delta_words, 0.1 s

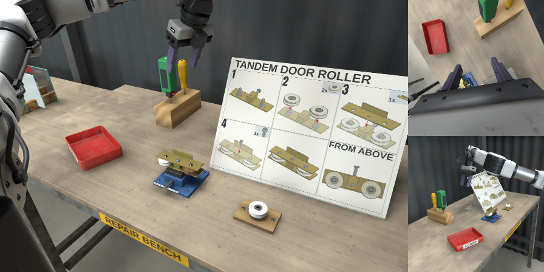R -68 237 748, -30 92 24, 74 7 67, 66. Base. Camera 1338, -2 53 85, 100 4 0

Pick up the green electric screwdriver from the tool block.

R left 10 down 21 away 52 tipaway 4 ccw 7 tipleft 1 B500500500
